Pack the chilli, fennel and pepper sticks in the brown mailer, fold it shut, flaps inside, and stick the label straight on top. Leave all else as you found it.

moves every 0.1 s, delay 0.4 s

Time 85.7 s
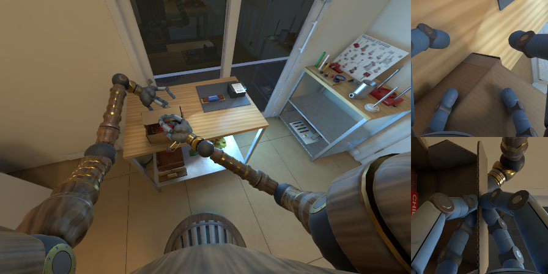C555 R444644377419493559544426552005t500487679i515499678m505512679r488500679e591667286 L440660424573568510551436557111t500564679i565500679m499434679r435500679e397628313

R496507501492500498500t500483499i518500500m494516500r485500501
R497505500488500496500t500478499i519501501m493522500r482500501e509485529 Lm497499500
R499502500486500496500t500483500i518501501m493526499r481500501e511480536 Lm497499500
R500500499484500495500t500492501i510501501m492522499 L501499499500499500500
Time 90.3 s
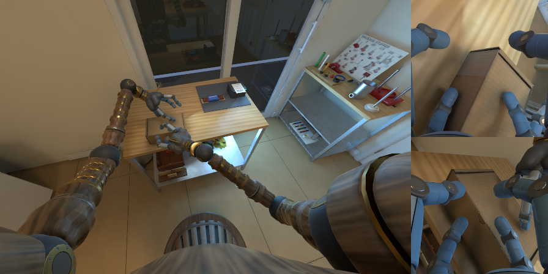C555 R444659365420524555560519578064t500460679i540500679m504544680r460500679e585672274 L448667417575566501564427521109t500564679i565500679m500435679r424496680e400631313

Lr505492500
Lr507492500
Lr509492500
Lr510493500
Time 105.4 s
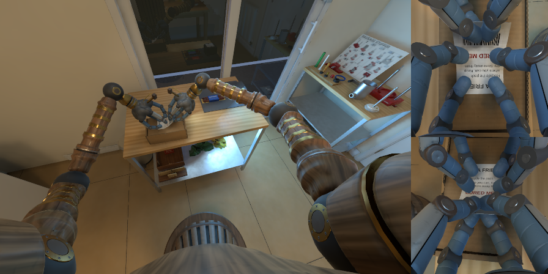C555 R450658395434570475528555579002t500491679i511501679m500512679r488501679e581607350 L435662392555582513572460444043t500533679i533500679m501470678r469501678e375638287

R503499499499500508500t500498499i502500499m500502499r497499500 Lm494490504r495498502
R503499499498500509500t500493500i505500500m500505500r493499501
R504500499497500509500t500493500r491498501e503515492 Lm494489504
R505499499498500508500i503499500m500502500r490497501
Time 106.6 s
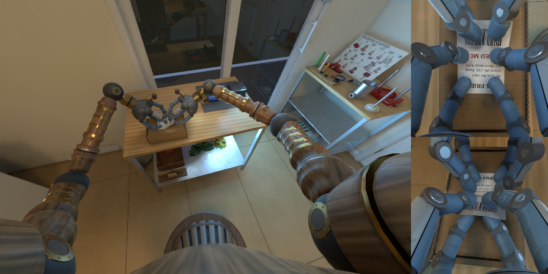C555 R451658395422556472517563576019t500481679i518500679m500520679r476499679e584617345 L435661392555582513572460444044t500533679i533500679m500469678r468500679e375638287

R504498501
Rm500497498 Lm494484505
Rm500496498
Rm500499499 Lm493483505
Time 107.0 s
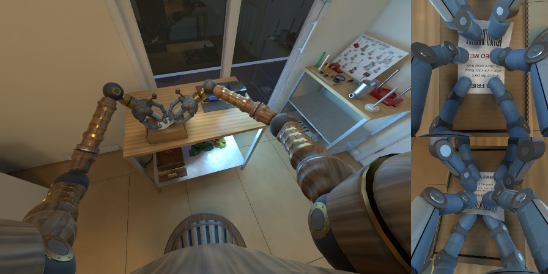C555 R451658395422556472517563576019t500481679i519500679m500520680r480500679e584617345 L435661393555582513572460444044t500533679i533500679m500469678r468500679e375638287

hold
Rm500501501 Lm494483505
Rm500501501
Lm494482506
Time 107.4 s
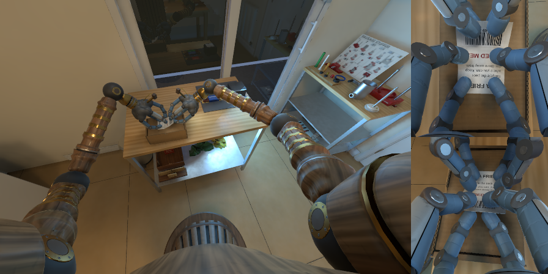C555 R452658395422556472517563576017t500481679i519500679m500518678r481500679e584617345 L435661393555582513572460444044t500533679i533500679m500469678r467500678e375638287

R499500499 Lr493498503
hold
Lm494481506
hold
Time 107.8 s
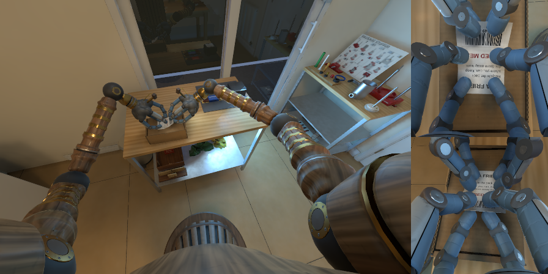C555 R452658395422556472518563576018t500481679i519500679m500518679r481500679e584617345 L435661393555582513572460444044t500533679i533500679m500469678r467500679e375638287

hold
R502499500 Lm494481506r493499503
R503498500 Lm494480506
R505498500
R506498500
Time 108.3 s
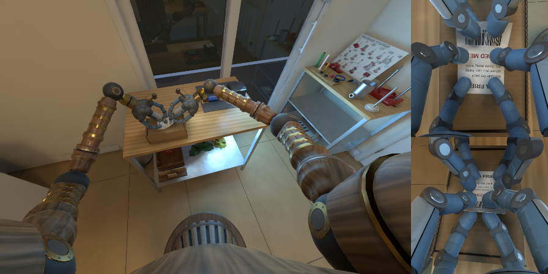C554 R452658395422556472518563576018t500481679i519500679m500519679r481500679e584617345 L435661393556582513572460444045t500533679i533500679m500469678r467499679e375638287

R509497501
R512496502 Lm494479506r493500503
R518496504
R521496504
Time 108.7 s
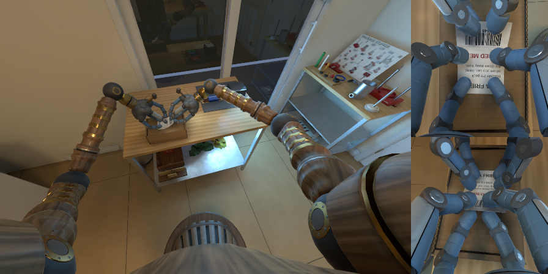C554 R453657396422556472518563576018t500481679i519500679m500519679r481500679e585617344 L435661393556582513572460444045t500533679i533500679m500469678r467499679e375638287

R515497502 Lm494478506
Lr493500502
hold
hold
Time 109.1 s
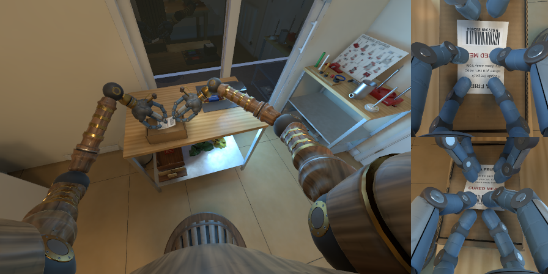C554 R458656397422556472518563576018t500481679i519500679m500519679r481500679e588617343 L435661393556582513572460444045t500533679i533500679m500468678r468499679e375638287

R508496500t500497500i503500500m500503500r498500500e504496501 L502504500r493500502
R516492501t500492500i508500500m500509500r492500500e510495499 L505503501m494477506
R522490501t500487500i513500500m500514500r487500500e513495498 L508503501m495477506r494500502
R523490499t500484500i517500500m500517500r483500500 L511504501m497478506r496500502
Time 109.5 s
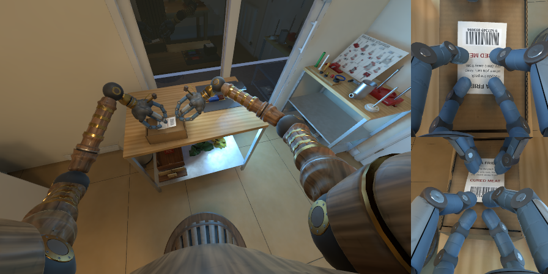C554 R462655397422556472518563576018t500481679i519500679m500519679r481500679e590617343 L435661393556582513572460444045t500533679i533500679m500468678r467500679e375638287

R524488499t500485500i516500500m500516500r484500500 L513505501m499480506r499500501
R524487497 L514506502m500481506r501500500
R523486496 L514506502m501482506r502500500
R523486495 L514506502m501483506r502500499
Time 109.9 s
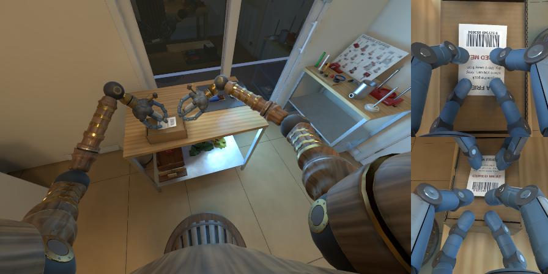C554 R468653398422556472518563576033t500473679i526500678m500526679r474500679e595616342 L436660393555582513573460444047t500533679i533500679m496466679r463500680e375637288

R523486494e516494495 L514506501m501484506r503500499
R522486494e516493495 L514505501m500484505r503500498
R522485494 L514505501m500486505r503500499
R522485494 L513506501
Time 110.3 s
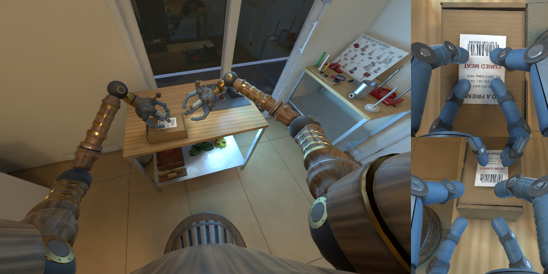C554 R478647397422556472518563576063t500458679i541500678m500541679r459500679e603615339 L440660394555583513573461444049t500533679i533500679m497464679r463500681e377637290

R522485494 L513506501m499488505
R522486495 L514505501m498489504
R523486494 L514505501
R521487494e513494494 L513505501m497490504e504499506
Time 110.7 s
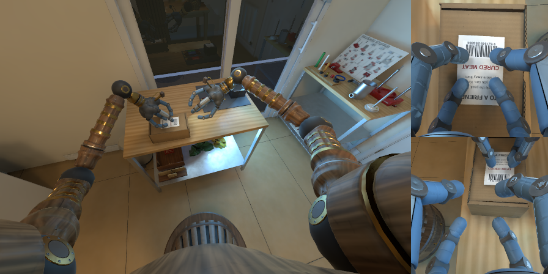C554 R488641395422556472518563576064t500458679i541500678m500542679r458500679e612613336 L444660395555583514573461444050t500533679i533500679m500463680r466500679e378637291

R516490496e509493497 L513505501m496490504
R510493497 L513505501m496491504
R505496498 L513505501m496492504
L513505501
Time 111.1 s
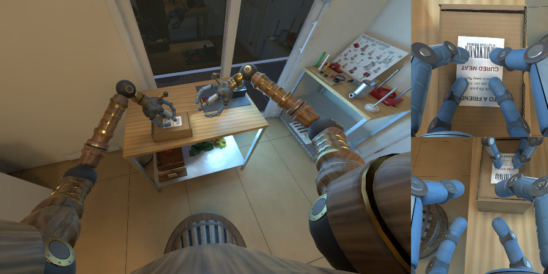C554 R498635392422556472518563576064t500458679i541500678m500542679r458500679e619611332 L449660396555583514573461444050t500533679i533500679m502464680r467500679e380637293

L510505500m496492503
L507504499
hold
L502502498
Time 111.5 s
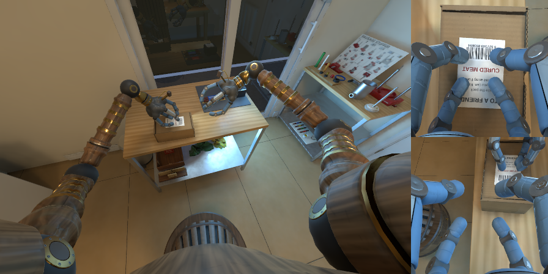C554 R503632391422556472518563576064t500458679i541500678m500542679r458500679e622610330 L453661397555583514573461444048t500533679i533500679m501465680r467500679e381637295

L499491497m496491503
L494478496m496492503
L480470490m499499500
L467469484m503507497e480490492
